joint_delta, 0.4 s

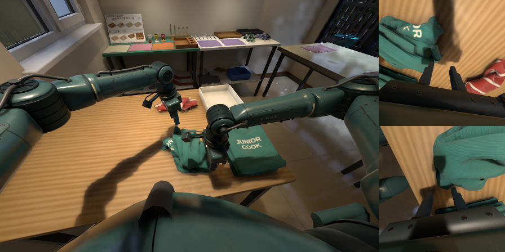R joints 86 42 -103 126 -101 79 -5, 339 -130 866, 0 0 -100, 100 0 0, 45. L joints 89 5 -98 62 97 -76 -17, 544 -26 905, 1 -13 -99, 96 29 -3, 38. Torso joints 379. Base. Head -10 46. Camera 109 -14 1308, 68 -12 -72, -17 -99 0

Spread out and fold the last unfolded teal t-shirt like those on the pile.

R491497492494487497501500 L497497498497494494676497
